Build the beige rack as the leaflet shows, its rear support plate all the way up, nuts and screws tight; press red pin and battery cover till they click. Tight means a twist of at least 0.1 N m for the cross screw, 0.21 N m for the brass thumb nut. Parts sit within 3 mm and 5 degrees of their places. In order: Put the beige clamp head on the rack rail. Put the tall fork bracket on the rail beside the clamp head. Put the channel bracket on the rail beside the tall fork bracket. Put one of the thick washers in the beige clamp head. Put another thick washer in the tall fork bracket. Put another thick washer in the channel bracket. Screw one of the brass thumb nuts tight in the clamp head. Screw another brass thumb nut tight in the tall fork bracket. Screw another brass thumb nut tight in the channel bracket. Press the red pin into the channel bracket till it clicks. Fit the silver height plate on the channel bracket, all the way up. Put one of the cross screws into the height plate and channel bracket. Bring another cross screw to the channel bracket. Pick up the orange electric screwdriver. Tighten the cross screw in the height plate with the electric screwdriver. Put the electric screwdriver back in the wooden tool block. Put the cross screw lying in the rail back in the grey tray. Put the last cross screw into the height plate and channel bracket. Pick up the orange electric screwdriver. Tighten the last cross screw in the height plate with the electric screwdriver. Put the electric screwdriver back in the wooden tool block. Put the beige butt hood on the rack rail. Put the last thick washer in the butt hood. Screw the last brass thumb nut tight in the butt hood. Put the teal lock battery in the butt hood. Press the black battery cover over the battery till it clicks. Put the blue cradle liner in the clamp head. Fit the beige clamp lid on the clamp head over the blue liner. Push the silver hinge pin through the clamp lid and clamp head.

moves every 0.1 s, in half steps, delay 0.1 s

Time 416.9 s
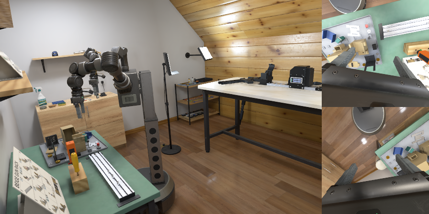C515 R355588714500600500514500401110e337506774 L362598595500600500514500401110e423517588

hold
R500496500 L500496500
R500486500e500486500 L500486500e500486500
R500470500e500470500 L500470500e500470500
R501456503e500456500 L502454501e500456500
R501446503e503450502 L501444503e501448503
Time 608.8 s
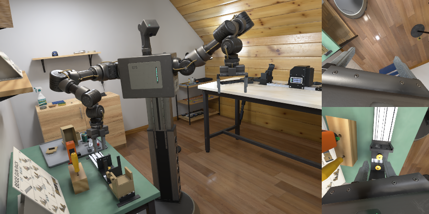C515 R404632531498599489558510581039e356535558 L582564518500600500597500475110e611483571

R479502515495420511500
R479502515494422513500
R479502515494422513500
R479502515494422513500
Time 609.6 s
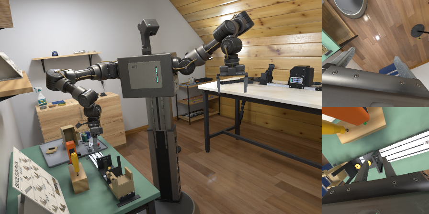C515 R396633537497598480457517589039e348533564 L582564518500600500597500475110e611482571

R479502515496422518500
R479502515496424518500
R478502517496422521500e482496517
R478502517495422523500
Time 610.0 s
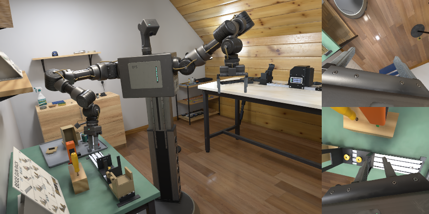C515 R392633539496597476421512560039e344534568 L582564518500600500597500475110e611483571

R479500515495422523500
R479500515497424524500
R481502516497424524500
R479504515497424524500
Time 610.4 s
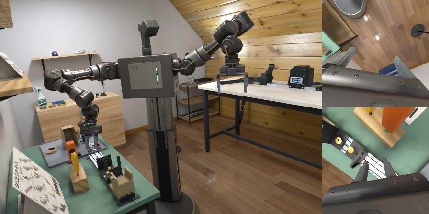C515 R388634543495595471400497507039e340534573 L582564518500600500597500475110e611483571

R479504515496424526500
R478502517497426528500
R479502515497426528500
R479502515498424529500
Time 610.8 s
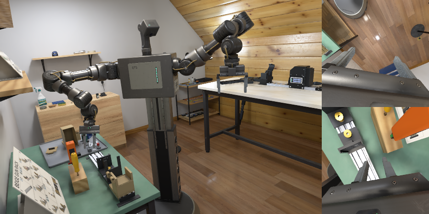C515 R384634546494594466412479458039e335536578 L582564518500600500597500475110e611483571

R479502515498426529500
R481502516497426531500
R481502516497430528500
R483500513498438527500e481504535
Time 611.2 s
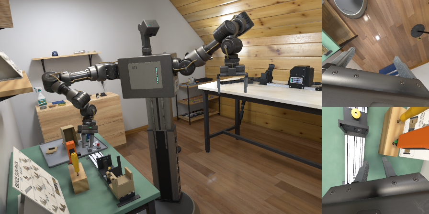C515 R380635549493592461448464423039e331539585 L582564518500600500597500475110e611483571

R484500511498450522500
R489500507499462518500
R494502506500476512500
hold
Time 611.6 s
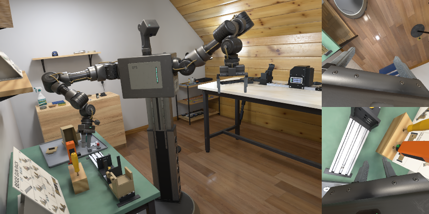C515 R377635551493591458480458412039e327540592 L582564518500600500597500475110e611483571

hold
hold
B496500500
B486500500
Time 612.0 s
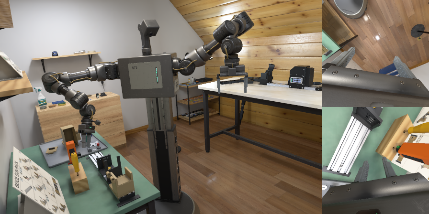C515 R377635551493591458483458411039e327540592 L582564518500600500597500475110e611483571

B476500500
B475500499
B484500498
B495500492
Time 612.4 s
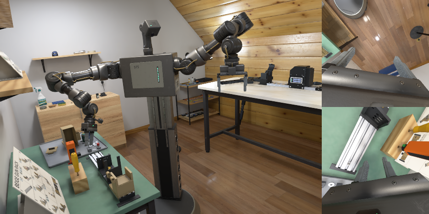C515 R379635558493591458483458411039e329540599 L584564525500600500597500475110e613483579

B500500482
R493508484 B501500467
L495502490 B501500453
R497498510 L496496507 B501500441
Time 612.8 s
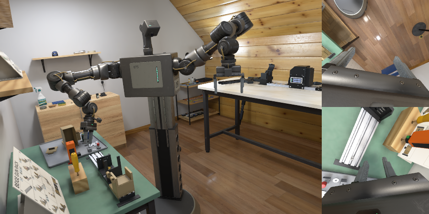C515 R374635565490591459477458412039e327540608 L576565518500600501595500469110e610483574

B500500433
B499500425
L498500496 B499500422
B500500422
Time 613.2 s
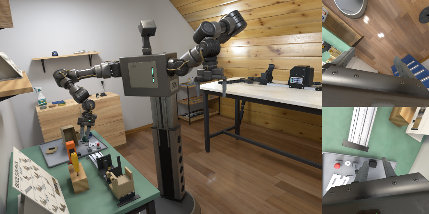C515 R362635586484591461463458418039e323540638 L554563507500600500589500454110e595483551

B501500426
B500500431
B500500439
B500500450
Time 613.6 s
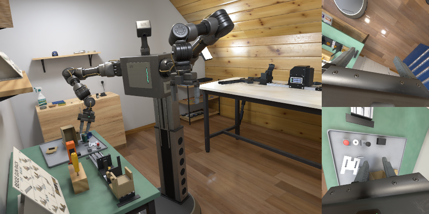C515 R352635615475591466444458428039e326540671 L519564492500600500575500434110e572483529

L504500500 B500500463
L504502498 B500500479
R503498495
R503498495 L505502499
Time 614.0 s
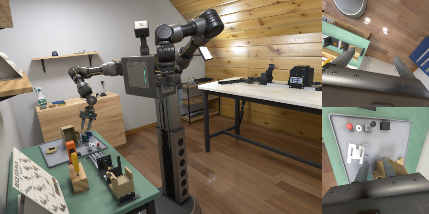C515 R350635627472591468438458434039e330540689 L505564490500600500569500427110e559483520

L504500500
hold
hold
hold
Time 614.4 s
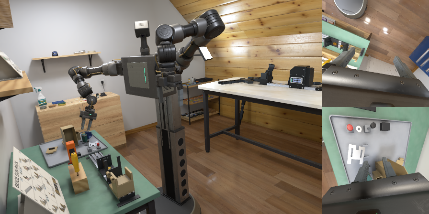C515 R350635627472591468438458434039e330540688 L506564490500600500569500427110e559483519

hold
hold
hold
R516502505496508500490
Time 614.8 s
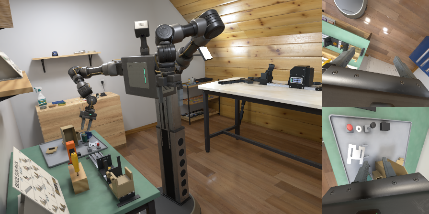C515 R350635627472591468438458434039e330540688 L506564490500600500569500428110e559483520

R532508510490520497500e501530494
R554514514481534493500e503548488
R565518512475542492500
R568520508472546492500
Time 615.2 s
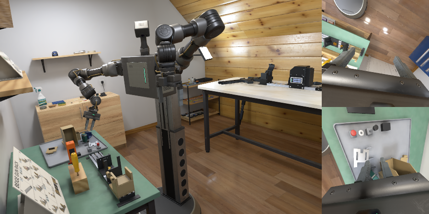C515 R357636628469589465428455448029e330545687 L506564490500600500569500428110e559483520

R562520502473546491500e502520377
R555518498471544490500e511496355
R551516493466550486500e512524418
R544518489461556483500e515584509
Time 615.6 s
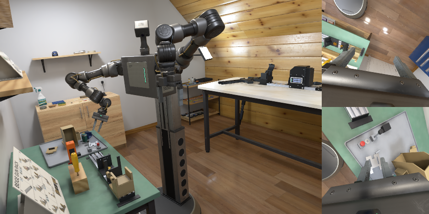C515 R369640629464584459414453481029e331549667 L506564490500600500569500428110e559483519

R537518485458558481500e523624566
R527516479455556482500e532624555
R514516466453556481500e534594509
R503518453452554478500e529562471
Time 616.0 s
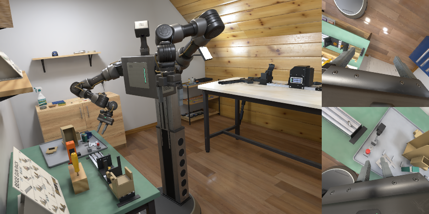C515 R375644626456576452410465527029e335568671 L506563490500600500569500428110e559483520

R492520444454548479500
R486522447457542478500
R482520456464534483500
R481516470473526486500
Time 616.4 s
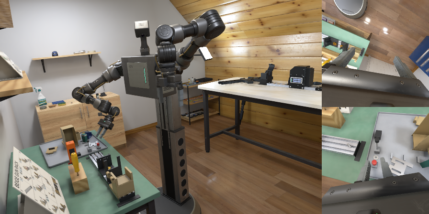C515 R374647615450567445421491560029e340577663 L506564489500600500569500428110e559483520

R488510486486516492500
R496504495495506497500
hold
R500500500
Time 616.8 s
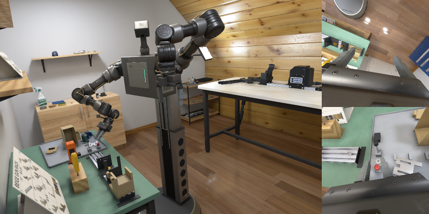C515 R372649612448564443426500568029e342577657 L506564490500600500569500428110e559483520

hold
hold
R499510502
R500524500
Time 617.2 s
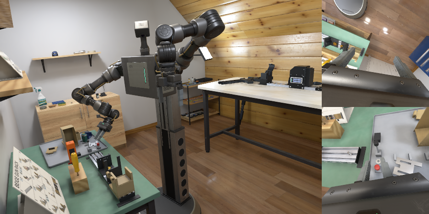C515 R372649612448564443426500568029e342577657 L506564490500600500569500428110e559483520

R501536498
R500542496e524522465
R501540498e525524471
R502534501e520520475
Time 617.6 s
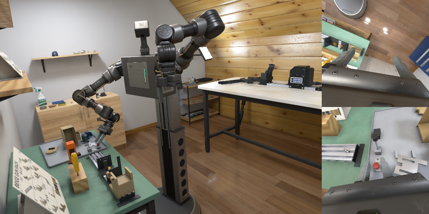C515 R372656612448564443426500567029e345579651 L506564490500600500569500428110e559483520

R499522502e514510481
hold
hold
hold
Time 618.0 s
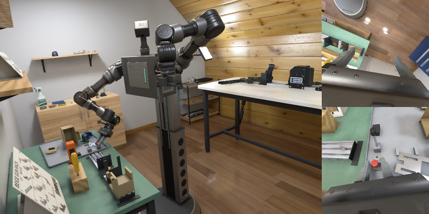C515 R372660612448564443426500568029e348582647 L506564490500600500569500428110e559483520

R500500500500500500480
hold
hold
hold
hold
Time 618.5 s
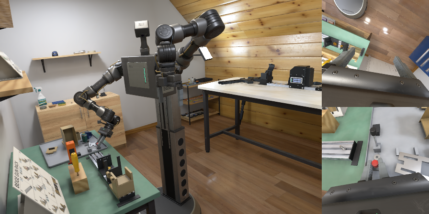C515 R372660612448564443426500568017e348582647 L506564490500600500569500428110e559483519

hold
R502496501
R502480501
R500460500
R496438491
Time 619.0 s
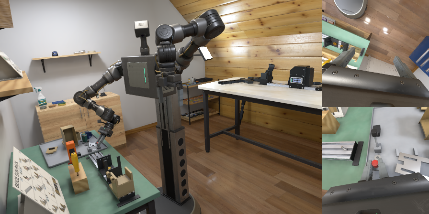C515 R372658612448564444426500568017e347582649 L506564490500600500569500428110e559483519

R496428476
R494434452
R491454434
R489482418
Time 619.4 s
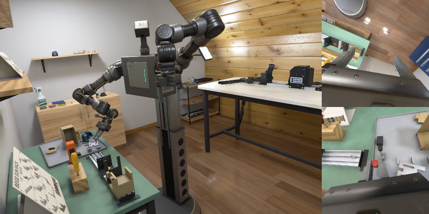C515 R371646606448564444427500568017e342579661 L506564490500600500569500428110e559483519

R489506414
R490522412
R491528419
R489526430e526438385
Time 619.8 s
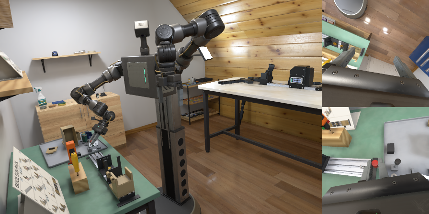C515 R369647590448564443426500567017e343575650 L506564490500600500569500428110e559483519

R491520445e522448413
R494512471e514472454
Re508486479
hold
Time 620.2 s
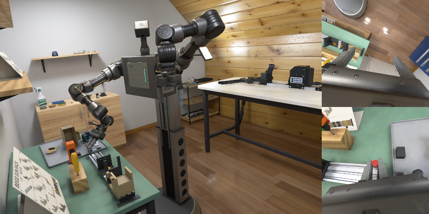C515 R368650580448564443426500568017e348566631 L506564489500600500569500428110e559483520

hold
R499500502
B500500505
B500500518
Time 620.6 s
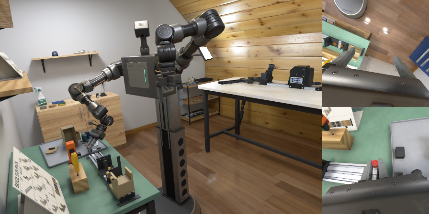C515 R367650581448564443426500568017e348565631 L506564490500600500569500428110e559483520

R501500498 L502500501 B500500537
R504498498 B500500554
L509500501 B500500564
R504498498 B500500570
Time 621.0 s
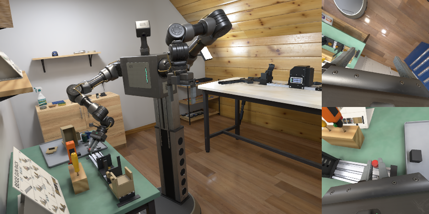C515 R375650568455564438419500559017e349565619 L523564494500600500577500436110e570483527

B500500568
R500500500 B500500560
B500500548
B500500530
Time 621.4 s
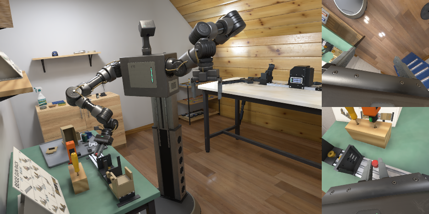C515 R391650550467564431410500543017e356565595 L551564504500600500587500451110e591483546

R496500502 L496498500
R496500502 L494500499
hold
R497500501
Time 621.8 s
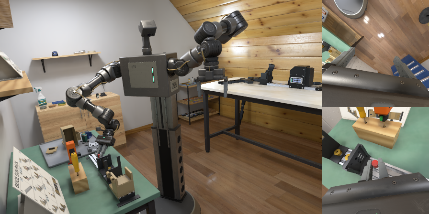C515 R394650547469564430408500540017e359565588 L555564506500600500589500454110e596483552

hold
hold
hold
hold
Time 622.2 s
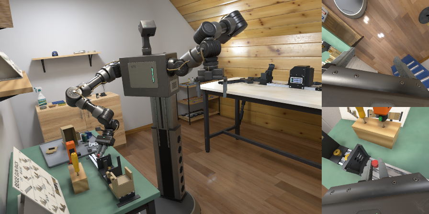C515 R394650547469564430408500540017e359565588 L555564506500600500589500454110e595483551

hold
R500500500499502497500
R500498500498504492500
R502498501497506489500
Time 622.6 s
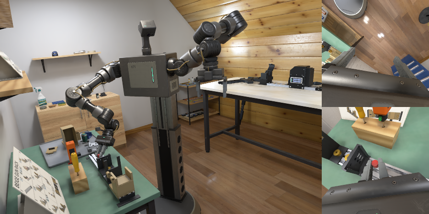C515 R394650547470564430409501541017e359565588 L554564506500600500589500454110e595483551

R500498500497506489500
R500500500498508485500
R500498500496510479500
R500496500496512476500
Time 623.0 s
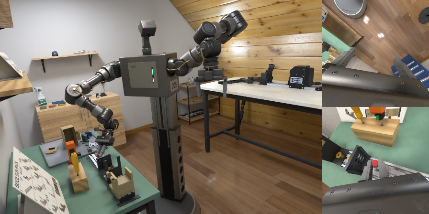C515 R394650547472565430411510545017e360561586 L555564506500600500589500454110e595483551

R502498501495514474500
R502498501496514472500e506458487
R501498503496514472500e491468499
R501498503496514472500e472486518
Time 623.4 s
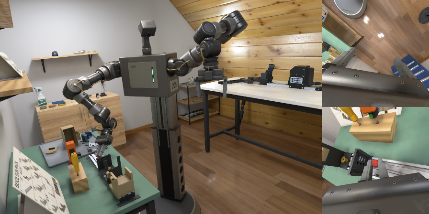C515 R394650547477567430418525551017e361552582 L555564506500600500589500454110e595483551

R501498503496516472500e461500530
R502498501496516472500e465506530
R503496499496516472500e463510534
R503498499498514473500e459514541
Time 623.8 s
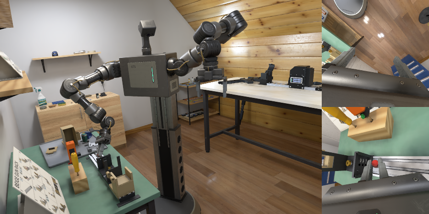C515 R394650547483570430431542559017e355552587 L554564506500600500589500454110e595483551

R503498499499514471500e455522550
R502498501499516471500e459526552
R502498501498516473500e461534556
R502500501498516473500e464534555
